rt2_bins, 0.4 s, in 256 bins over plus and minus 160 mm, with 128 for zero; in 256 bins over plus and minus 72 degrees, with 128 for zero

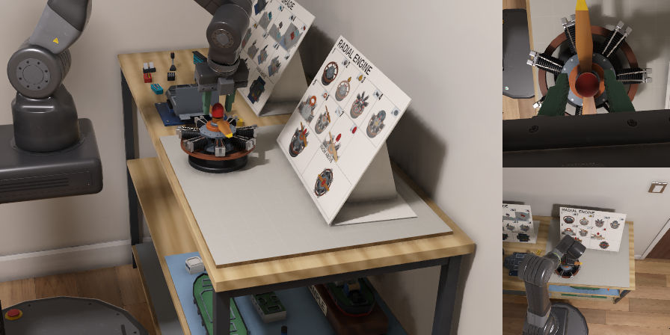R 441 -83 144, -2 38 -93, 100 6 1, 41. Base. Camera 67 -1748 836, 24 86 -44, 97 -26 1

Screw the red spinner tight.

0 127 128 127 115 127 175 161 128 128 128
